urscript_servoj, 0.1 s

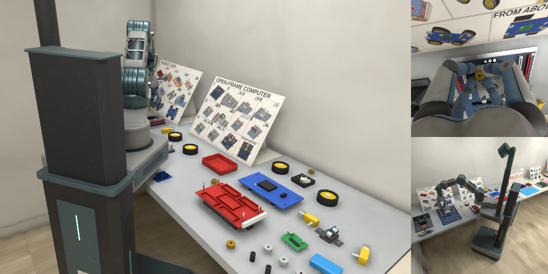R joints -26 4 45 77 0 58 -161, 648 244 73, 0 -1 -100, -100 -4 0, 29, tips 0 -24 158, 24 0 158, 0 24 157, -24 0 157. Torso joints 584. Base. Camera -762 -521 558, 88 27 -39, 32 -95 5
servoj([-0.4461, 0.0686, 0.7811, 1.3508, 0.0067, 1.0146, -2.8134])
rq_move(209)
set_thumb([0.000, -0.024, 0.158])
set_index([0.024, 0.000, 0.158])
set_middle([0.000, 0.024, 0.157])
set_ring([-0.024, 0.000, 0.157])
set_torso([0.584])
set_base([0.000, 0.000, 0.0000])

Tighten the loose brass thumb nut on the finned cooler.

servoj([-0.4463, 0.0682, 0.7820, 1.3520, 0.0070, 1.0122, -2.8127])
rq_move(206)
set_index([0.024, 0.000, 0.157])
set_middle([0.000, 0.025, 0.158])
set_ring([-0.024, 0.000, 0.158])
set_base([0.000, 0.000, -0.0002])
